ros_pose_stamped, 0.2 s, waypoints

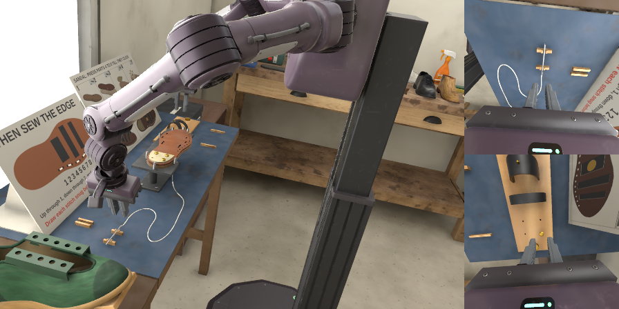R 541 -432 72, 0 0 -100, 100 -1 0, 22. L 457 296 60, 0 -34 -94, 100 -1 0, 14. Base. Camera 109 1043 646, 12 -89 -44, -97 -20 14
right_pose: {position: {x: 0.5413, y: -0.4325, z: 0.0719}, orientation: {x: 0.710, y: 0.704, z: 0.000, w: 0.001}}
right_gripper: {position: 0.0224}
left_pose: {position: {x: 0.4571, y: 0.2956, z: 0.0604}, orientation: {x: 0.700, y: 0.693, z: -0.121, w: 0.122}}
left_gripper: {position: 0.0143}
base: {forward: 0.0000, left: 0.0000, turn_left: 0.000}

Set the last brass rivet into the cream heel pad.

right_pose: {position: {x: 0.5409, y: -0.4321, z: 0.0488}, orientation: {x: 0.710, y: 0.704, z: -0.002, w: 0.001}}
left_pose: {position: {x: 0.4575, y: 0.2956, z: 0.0602}, orientation: {x: 0.700, y: 0.693, z: -0.121, w: 0.122}}
base: {forward: 0.0000, left: 0.0001, turn_left: 0.000}
